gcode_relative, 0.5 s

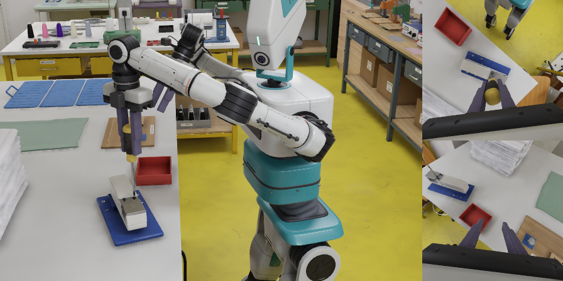R 389 -216 201, 52 16 -84, 29 -96 0, 55. L 519 160 226, 0 0 -100, -61 79 0, 29. Base. Camera 646 1449 791, -23 -89 -39, -97 26 -1

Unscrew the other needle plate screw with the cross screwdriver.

T2 G91 G1 X0.5 Y0.4 Z-7.4 A-0.1 B-0.2 C-36.1 S10.0
